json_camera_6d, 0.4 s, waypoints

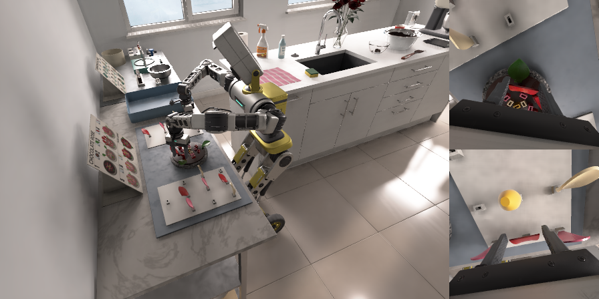R -229 -194 1528, 6 76 65, -38 -58 72, 71. L -228 29 1228, 3 79 61, -96 -15 25, 58. Base. Camera 895, -5 -76 -65
{"right": {"position": [-0.229, -0.194, 1.528], "rotation": [-0.925, 0.286, -0.251, -0.376, -0.583, 0.720], "gripper": 0.071}, "left": {"position": [-0.228, 0.029, 1.228], "rotation": [-0.290, 0.589, -0.755, -0.956, -0.151, 0.250], "gripper": 0.058}, "base": [0.000, 0.000, 0.000]}

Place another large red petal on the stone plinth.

{"right": {"position": [-0.229, -0.194, 1.528], "rotation": [-0.925, 0.286, -0.251, -0.376, -0.583, 0.720], "gripper": 0.053}, "left": {"position": [-0.228, 0.028, 1.227], "rotation": [-0.290, 0.589, -0.755, -0.957, -0.150, 0.250], "gripper": 0.054}, "base": [0.000, 0.000, 0.000]}
